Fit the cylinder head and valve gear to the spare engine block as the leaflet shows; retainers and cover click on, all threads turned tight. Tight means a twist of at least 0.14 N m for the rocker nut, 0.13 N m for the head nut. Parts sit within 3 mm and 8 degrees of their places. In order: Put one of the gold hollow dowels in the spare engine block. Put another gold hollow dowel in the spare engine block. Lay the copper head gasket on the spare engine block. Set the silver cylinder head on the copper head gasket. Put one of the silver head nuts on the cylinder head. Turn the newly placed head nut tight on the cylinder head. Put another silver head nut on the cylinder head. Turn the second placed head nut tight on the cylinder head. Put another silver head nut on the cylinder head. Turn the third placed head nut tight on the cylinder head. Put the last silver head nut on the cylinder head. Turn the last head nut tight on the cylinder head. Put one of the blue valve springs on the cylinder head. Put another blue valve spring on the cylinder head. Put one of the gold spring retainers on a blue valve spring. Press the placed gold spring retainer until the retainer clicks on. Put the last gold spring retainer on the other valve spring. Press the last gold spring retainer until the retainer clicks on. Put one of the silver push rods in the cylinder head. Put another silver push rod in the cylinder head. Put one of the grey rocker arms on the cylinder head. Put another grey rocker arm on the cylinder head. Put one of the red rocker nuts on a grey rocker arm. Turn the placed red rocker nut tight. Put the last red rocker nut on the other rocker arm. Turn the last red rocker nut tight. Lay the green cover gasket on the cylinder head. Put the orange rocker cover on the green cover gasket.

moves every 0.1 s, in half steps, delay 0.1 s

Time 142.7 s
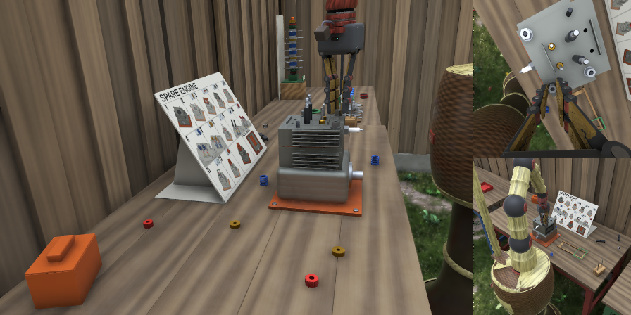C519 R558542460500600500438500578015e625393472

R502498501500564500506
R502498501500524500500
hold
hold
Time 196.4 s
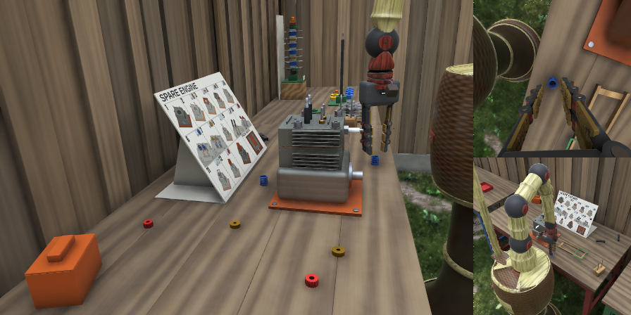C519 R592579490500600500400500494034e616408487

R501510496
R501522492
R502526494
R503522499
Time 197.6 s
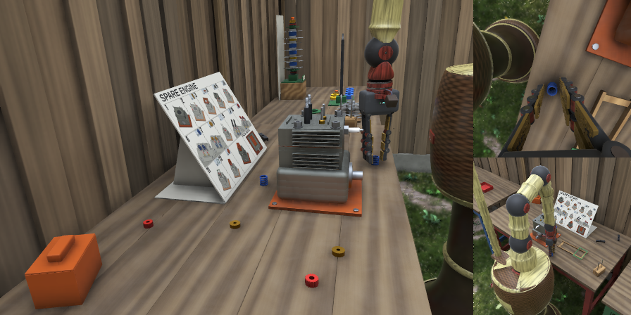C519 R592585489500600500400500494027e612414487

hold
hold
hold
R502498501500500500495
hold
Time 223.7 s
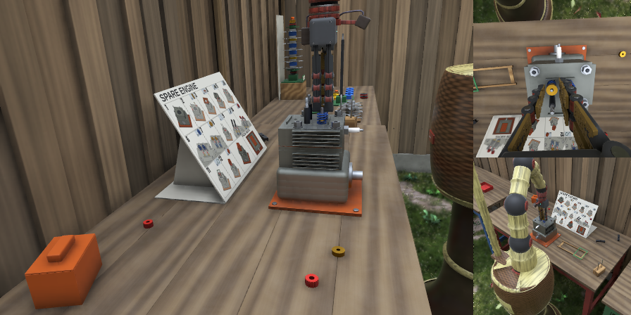C519 R547538454500600500470500405027e621394469

R502480501
R502484501
hold
hold
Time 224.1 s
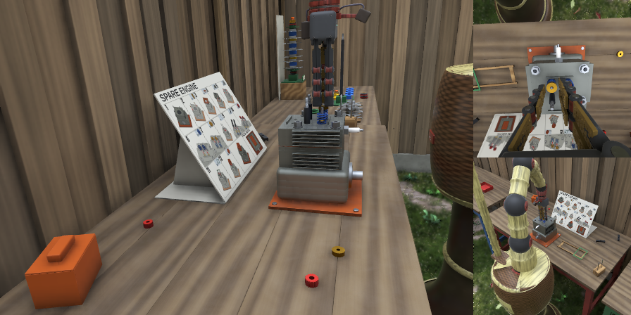C519 R547535454500600500470500405027e622393469

R503498503500500500485
hold
hold
hold
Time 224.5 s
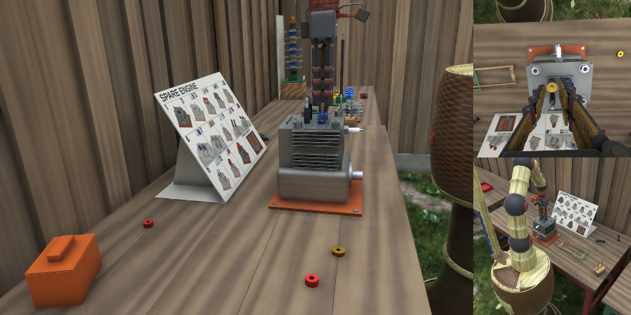C519 R547535454500600500470500405027e622393469

hold
hold
hold
R502504501
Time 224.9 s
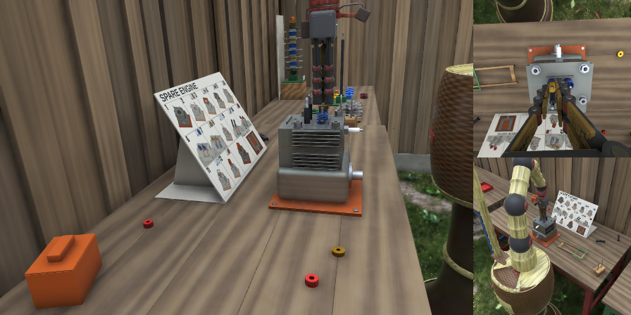C519 R547535454500600500470500405012e622393469

R502510501
R504516501
R504520501
R504528501
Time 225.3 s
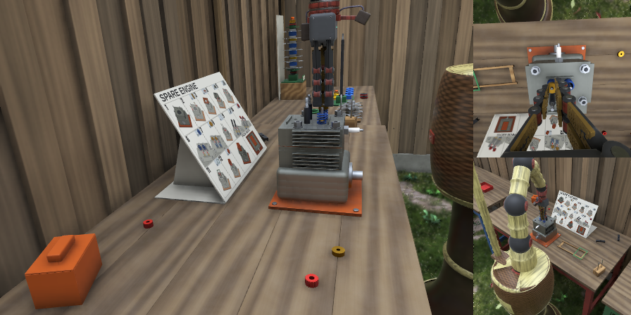C519 R547536454500600500470500405012e621394469

R504534501
hold
hold
R502522501
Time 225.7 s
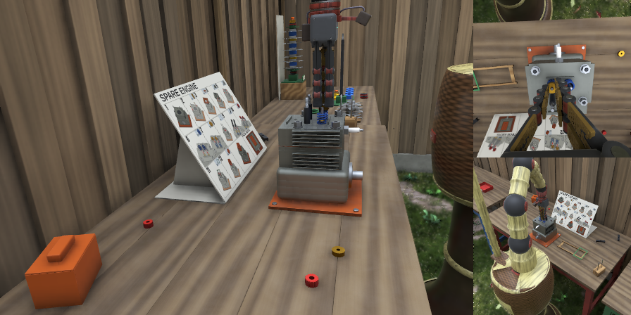C519 R547536454500600500470500405012e620395469

R504510501
R504498501
R504488501499500502515
R504486501
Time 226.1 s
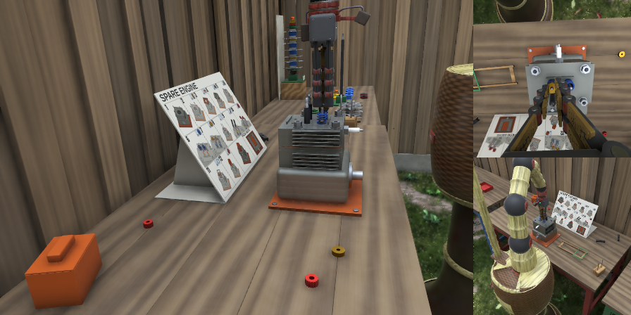C519 R547536454501600500470501405012e621394469

hold
hold
hold
hold
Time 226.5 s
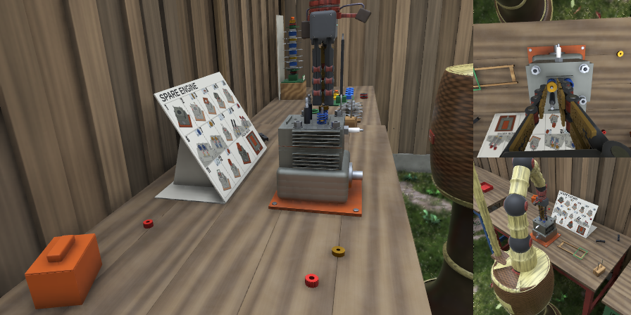C519 R547535454500600500470500405024e622393469

hold
R502502501
R504506501
R504510501
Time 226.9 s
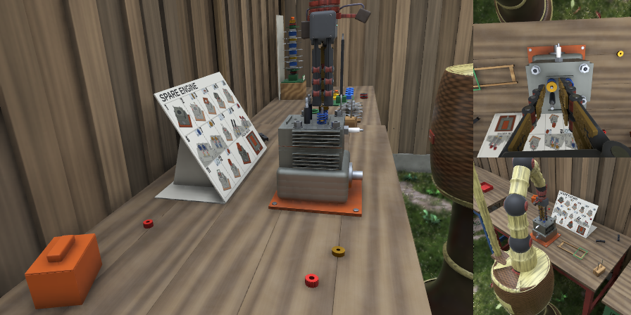C519 R547536454500600500470500405027e622394469

R502510501
hold
hold
R504496501500500500485
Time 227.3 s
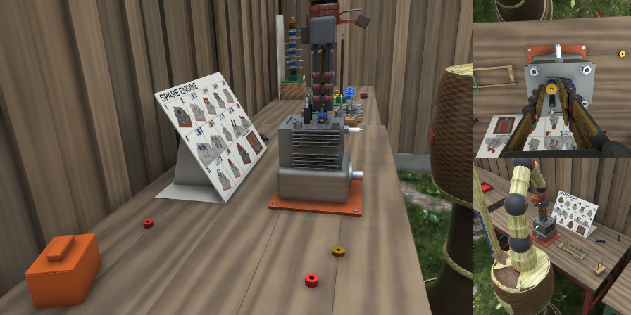C519 R547538454500600500470500405027e621395469

hold
hold
hold
hold
hold
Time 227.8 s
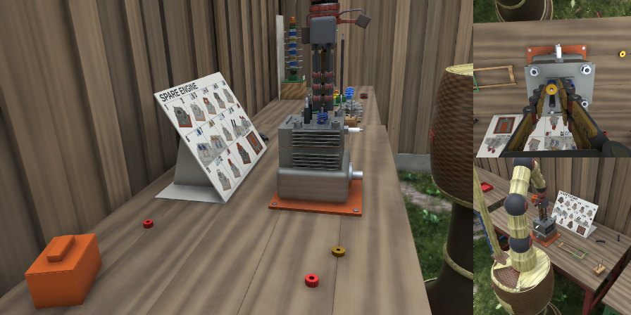C519 R547538454500600500470500405022e621395469

hold
hold
hold
hold
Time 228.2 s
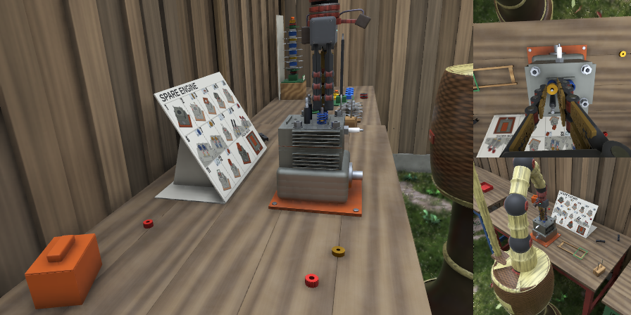C519 R547538454500600500470501405020e621395469

R502494501
R502492501
hold
hold
R502492501499500502510
R502492501499500502507
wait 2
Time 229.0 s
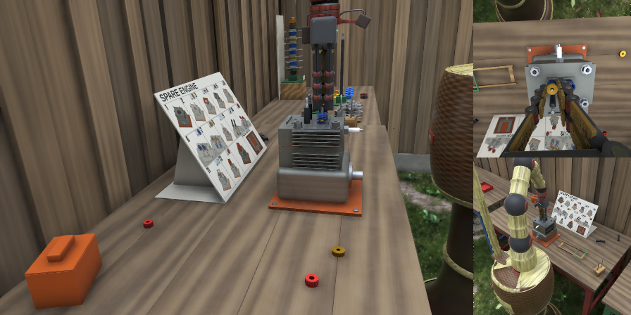C519 R547538454500600500470500405020e621394469

hold
hold
hold
hold
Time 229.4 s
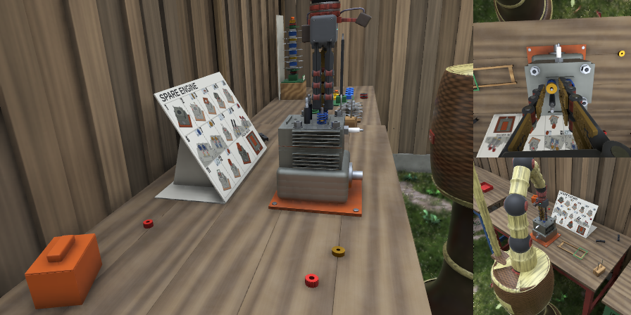C519 R547537454499600500470500405027e621394469

hold
hold
R504484501
R503470497500500500507
R499454478500496500500
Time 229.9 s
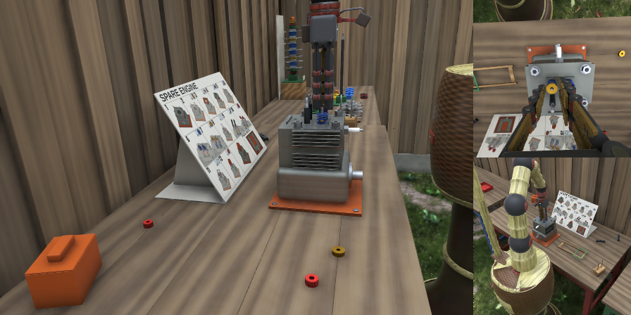C519 R547536454500600500470500405027e622394469

R496448454500492500500
R491466420500490500500
R488492393501490498500
R488514381499488497500
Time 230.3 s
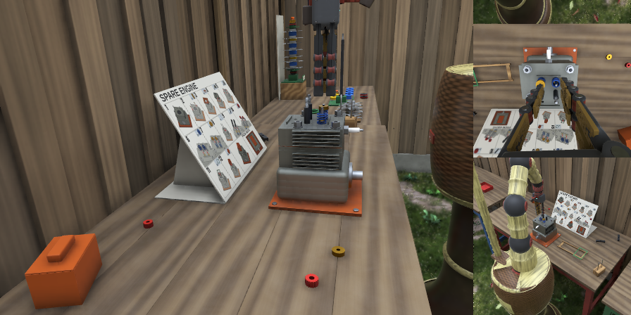C519 R546528444499600500474500403034e625392466

R486524380498486499500
R489532385497488501500
R489538390497488501500
R490550394497488501500
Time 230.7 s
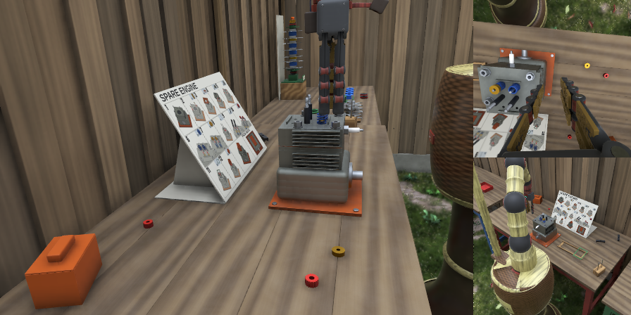C519 R542534415501600501484501401034e616401450

R490564400497488501500
R491582414497488501500
R493596427497486501500
R496606445497486501500
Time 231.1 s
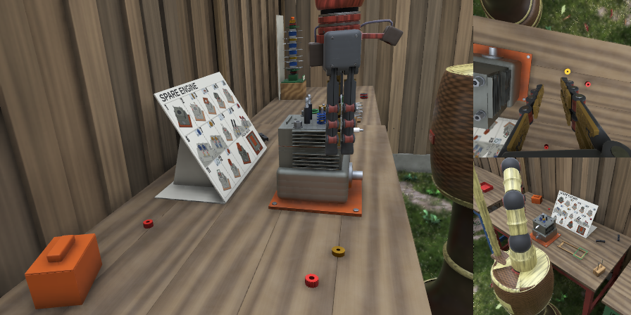C519 R540547396501600501492501400034e609410439

R499612461497488501500
R500606477497490501500
R500594489497490503500
R501570498497492503500
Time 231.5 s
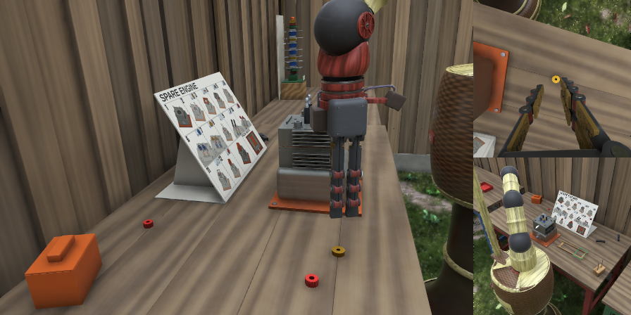C519 R539570386501600501501501400034e601427429

R504546501
R503524503499498502500
R501512503
R501504503
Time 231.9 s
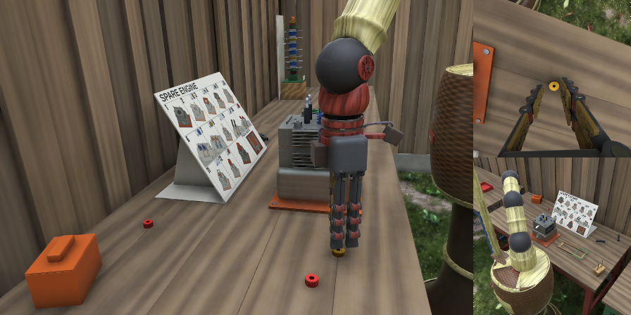C519 R539582386500600500505500400034e598435427

hold
hold
R502496501
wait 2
R501506496
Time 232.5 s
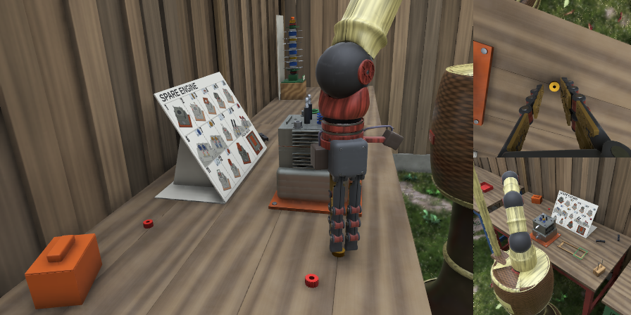C519 R539583386500600500505500400034e597436426

R500514494
R499518496
R501514498
R504508501
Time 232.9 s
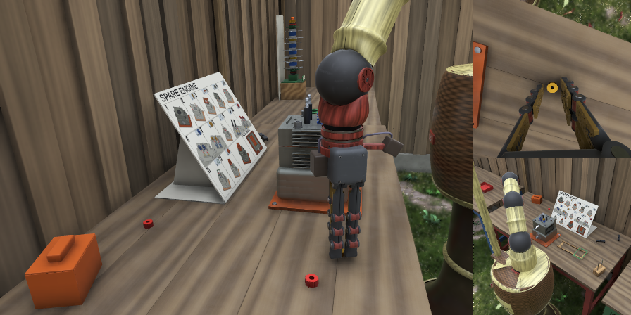C519 R538587385500600500505500400034e596439425

hold
hold
R501496503500500500478
hold
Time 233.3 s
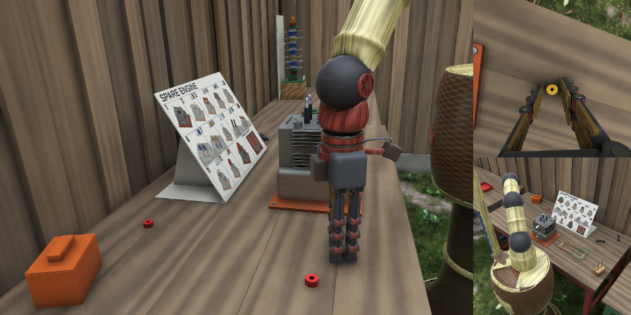C519 R538588385500600500505500400034e596439425

R502496501
hold
hold
hold
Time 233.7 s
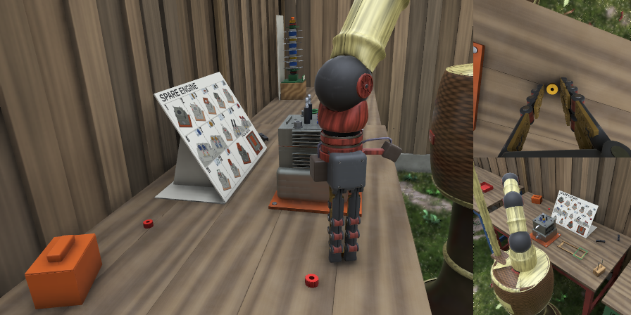C519 R538588385500600500505500400029e596439425

hold
hold
hold
hold
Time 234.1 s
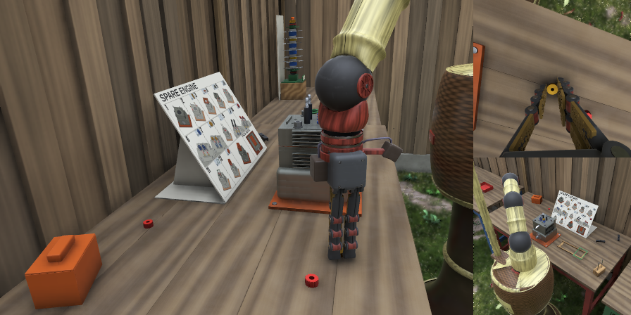C519 R538588385500600500505500400020e596439425

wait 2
R502484501
R503468503500498500500
R503440510500494500500
R505418521500490500500
